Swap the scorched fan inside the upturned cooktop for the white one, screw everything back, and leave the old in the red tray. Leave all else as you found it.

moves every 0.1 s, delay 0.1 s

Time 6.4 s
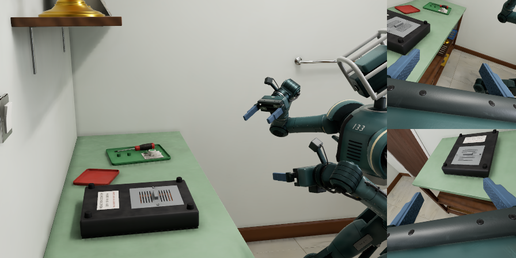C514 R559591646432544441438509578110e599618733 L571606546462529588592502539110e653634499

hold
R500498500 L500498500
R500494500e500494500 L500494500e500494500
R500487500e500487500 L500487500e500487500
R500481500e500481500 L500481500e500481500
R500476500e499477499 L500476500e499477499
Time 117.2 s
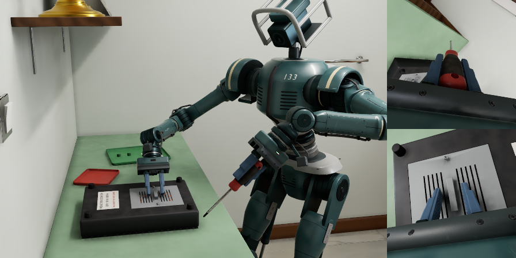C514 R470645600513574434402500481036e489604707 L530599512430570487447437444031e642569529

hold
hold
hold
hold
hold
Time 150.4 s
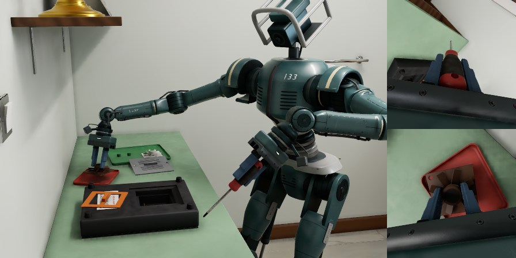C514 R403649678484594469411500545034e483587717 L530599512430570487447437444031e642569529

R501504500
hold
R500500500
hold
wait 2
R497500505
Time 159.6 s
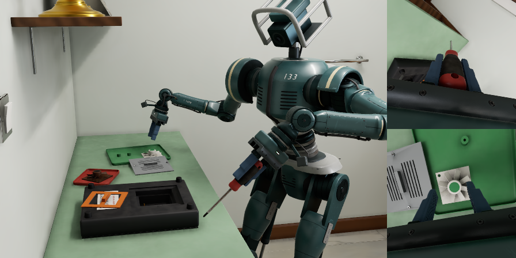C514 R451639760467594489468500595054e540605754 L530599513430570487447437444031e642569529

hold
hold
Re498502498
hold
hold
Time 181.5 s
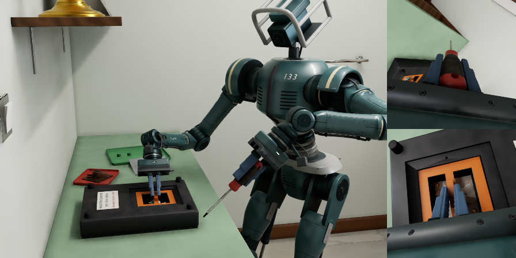C514 R469647600511574434402499482011e505622696 L530599513430570487447437444031e642569529

R499506501499500499500
R499505501
R499505501
R500506500
R500507500
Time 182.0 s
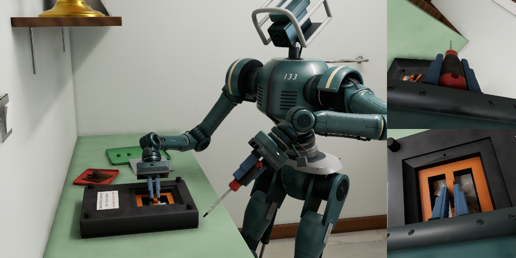C514 R469650600513573433402500482011e506623696 L530599513430570487447437444031e642569529

R500509500
R499501500
R500501500
hold
hold
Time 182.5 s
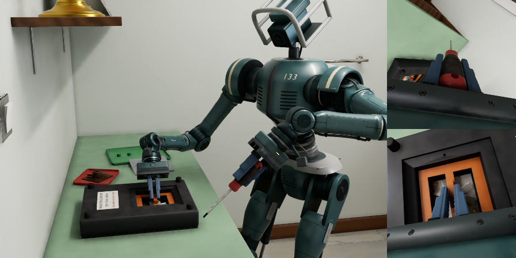C514 R469650600513573433402500482011e506623696 L530599513430570487447437444031e642569529

hold
hold
R500501500500500500511
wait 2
R500499500
hold
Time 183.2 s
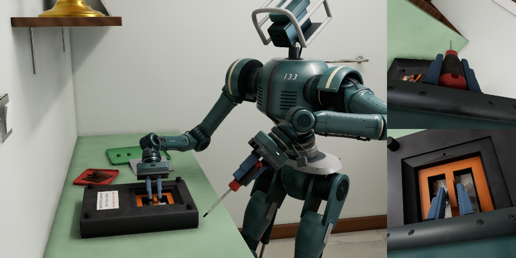C514 R469650600513573433402500482022e506623696 L530599512430570487447437444031e642569529

R500496500
R500492500
R500483501
R500475501501500500514
R499471506501502500500
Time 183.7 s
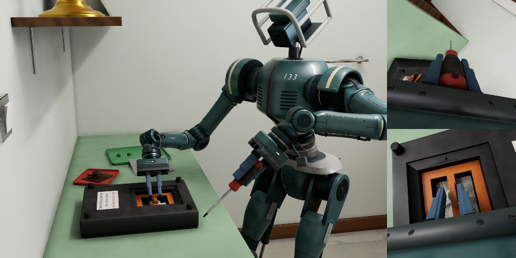C514 R469646600513573433402500482022e505622696 L530599512430570487447437444031e642569529

R499474515500505500500
R496481529500510500500e506501525
R494490542501515501500e514503537
R493497551501518501500e520503545
R492500555501519501500e524501548
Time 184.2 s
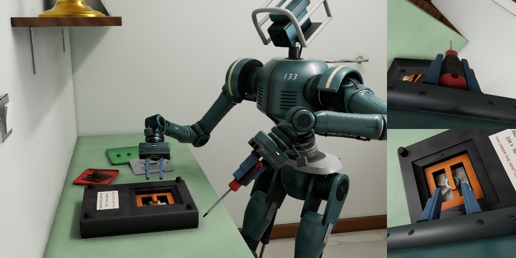C514 R467635614500574433400499499036e505621706 L530599512430570487447437444031e642569529

R492501556501519501500e527499546
R492501557501520501500e529497543
R493501557501520501500e533497539
R492500557501520501500e535497533
R492501556501519501500e536497527
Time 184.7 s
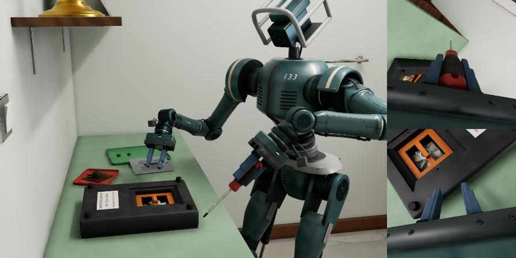C514 R463635644476575438406497534036e520620729 L530599513430570487447437444031e642569529

R493501554501518501500e535498521
R493501553501519501500e536499516
R492501555502519501500e536499512
R492502558502520501500e536499509
R493502559501520501500
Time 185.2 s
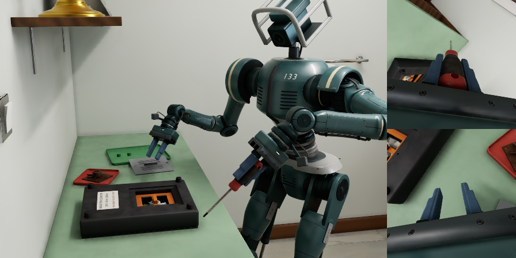C514 R460635673455575452423494563036e539619740 L530599512430570487447437444031e642569529

R493502559501520501500
R493501559501520501500
R493501559501520501500
R494501559501520501500
R495504553501518501500
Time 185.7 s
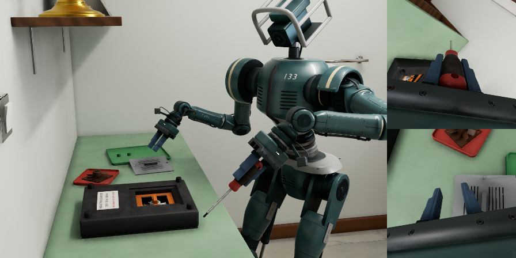C514 R457635701441575470447492584036e555618742 L530599512430570487447437444031e642569529

R496508543501515501500
R497511529501510500500
R498510514501505500500
R499507506
R500503502500501500500
